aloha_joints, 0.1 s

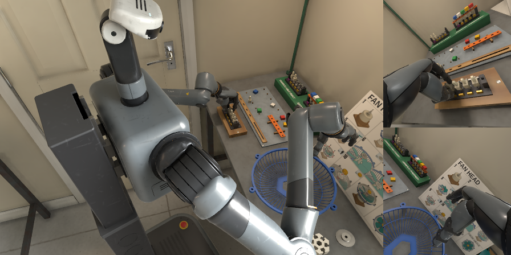R joints 22 49 -19 125 34 -89 43, 560 -233 193, 0 0 -100, 100 0 0, 96, tips 17 -13 122, 29 106 123, 6 107 125, -18 107 121. L joints 1 47 -31 127 9 -70 54, 498 210 48, 5 -2 -100, -100 -5 -5, 8, tips 16 -29 124, 25 -62 126, 6 -45 67, -13 -42 60. Torso joints 663. Base. Camera -68 -530 897, 31 62 -72, 86 -51 -7
[0.013, 0.816, -0.548, 2.210, 0.152, -1.223, 0.945, 0.08, 0.016, -0.029, 0.124, 0.025, -0.062, 0.126, 0.006, -0.045, 0.067, -0.013, -0.042, 0.060, 0.380, 0.857, -0.332, 2.184, 0.601, -1.557, 0.757, 1.00, 0.017, -0.013, 0.122, 0.029, 0.106, 0.123, 0.006, 0.107, 0.125, -0.018, 0.107, 0.121, 0.663, 0.000, 0.000, 0.000]

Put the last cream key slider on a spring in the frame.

[0.013, 0.816, -0.548, 2.210, 0.152, -1.223, 0.945, 0.12, 0.016, -0.028, 0.123, 0.025, -0.065, 0.125, 0.006, -0.044, 0.073, -0.013, -0.041, 0.065, 0.380, 0.856, -0.332, 2.184, 0.601, -1.556, 0.756, 1.00, 0.017, -0.013, 0.122, 0.029, 0.106, 0.124, 0.006, 0.107, 0.125, -0.018, 0.107, 0.121, 0.663, 0.000, 0.000, 0.000]
